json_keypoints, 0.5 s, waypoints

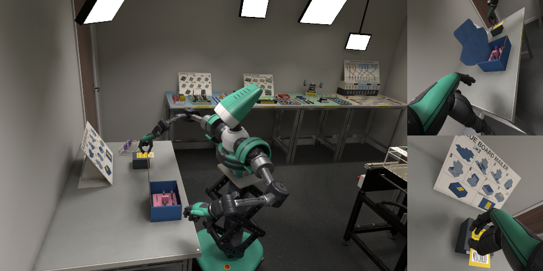R 507 -327 983, 5 0 -100, 89 -45 5, 15, tips 15 32 124, 24 61 125, 6 62 125, -10 40 66, -21 39 59. L 491 458 1023, 9 -18 -98, -48 85 -20, 96, tips 15 12 123, 23 -106 124, 6 -106 125, -10 -40 66, -21 -39 60. Base. Camera 935 1327 1845, -42 -82 -40, -90 43 7
{"right": {"points": [501.1, -326.1, 1103.3, 491.7, -318.7, 982.6, 522.6, -334.3, 984.2], "thumb": [14.9, 32.1, 124.2], "index": [23.9, 61.4, 125.2], "middle": [5.8, 62.1, 125.1], "ring": [-9.7, 40.2, 65.7], "little": [-21.1, 38.7, 59.4]}, "left": {"points": [479.7, 479.7, 1140.5, 462.8, 507.2, 1011.2, 518.9, 408.5, 1034.8], "thumb": [14.7, 12.0, 122.9], "index": [23.5, -105.6, 124.0], "middle": [6.1, -106.4, 125.3], "ring": [-10.1, -40.3, 66.0], "little": [-21.5, -38.8, 59.6]}, "base": [0.0, 0.0, 0.000]}

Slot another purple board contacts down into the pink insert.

{"right": {"points": [542.4, -527.3, 1100.0, 528.9, -517.2, 979.9, 557.9, -536.9, 980.1], "thumb": [14.9, 32.0, 124.6], "index": [23.7, 62.1, 124.9], "middle": [5.8, 61.9, 125.0], "ring": [-9.8, 40.4, 65.8], "little": [-20.8, 38.7, 59.4]}, "left": {"points": [480.0, 479.8, 1140.2, 463.1, 507.4, 1011.0, 519.3, 408.7, 1034.6], "thumb": [14.7, 12.1, 122.8], "index": [23.4, -106.1, 123.8], "middle": [6.1, -106.6, 125.3], "ring": [-10.2, -40.4, 65.9], "little": [-20.8, -38.9, 60.0]}, "base": [-0.1, -0.1, 0.000]}
